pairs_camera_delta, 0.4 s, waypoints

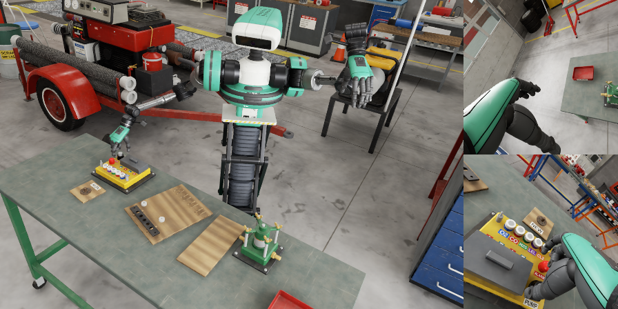R -558 -8 1742, -8 83 55, -57 42 -71, 46, tips 15 4 126, 15 86 121, 6 43 75, -10 40 66, -21 39 60. L 404 -199 1187, -7 83 55, -12 -56 82, 96, tips 15 12 123, 21 -106 124, 4 -106 125, -13 -107 122, -28 -104 102. Base. Camera 1103, 7 -83 -55

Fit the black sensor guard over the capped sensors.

R: position x=+40 y=+58 z=-63 rotation rx=-0.2 ry=+2.9 rz=+1.9 grip=-14 thumb thumb_x=+0 thumb_y=+11 thumb_z=-17 index index_x=+0 index_y=-9 index_z=-13 middle middle_x=+0 middle_y=+0 middle_z=+0 ring ring_x=+0 ring_y=+0 ring_z=-1 little little_x=+0 little_y=+0 little_z=+0 | L: position x=+0 y=+0 z=+0 | base forward=+0 left=+0 turn_left=+0.0
